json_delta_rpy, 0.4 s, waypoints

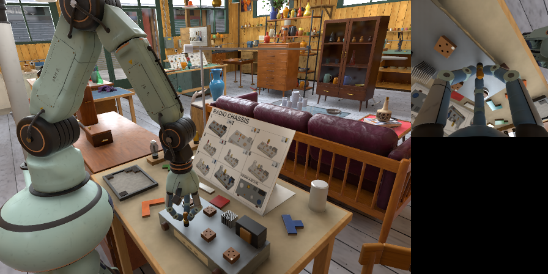R 234 -317 93, 0 1 -100, -30 95 1, 16, tips 0 -15 147, 14 8 147, -14 8 147. Base. Camera -58 -817 565, 56 74 -38, 78 -62 -5

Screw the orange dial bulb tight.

{"arm": {"position": {"x": -0.4, "y": 0.1, "z": -0.1}, "rotation": {"roll": 0.0, "pitch": 0.0, "yaw": -0.1}, "grip": 0.00, "thumb": {"thumb_x": 0.0, "thumb_y": 9.3, "thumb_z": -3.3}, "index": {"index_x": -11.8, "index_y": -7.1, "index_z": -5.0}, "middle": {"middle_x": 13.4, "middle_y": -7.0, "middle_z": -5.9}}, "base": {"forward": 0.1, "left": -0.1, "turn_left": 0.0}}
